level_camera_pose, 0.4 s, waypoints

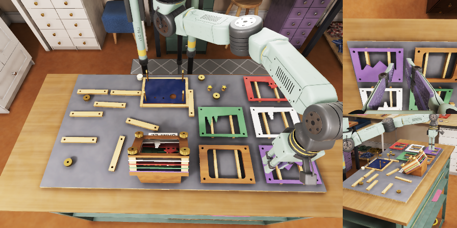R 283 569 184, 0 100 1, -100 0 2, 28. Base. Camera 1508, -2 85 53, 100 2 0
R571642296500600501400500502028 B500500500

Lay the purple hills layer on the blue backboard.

R570653296499600499400499502028
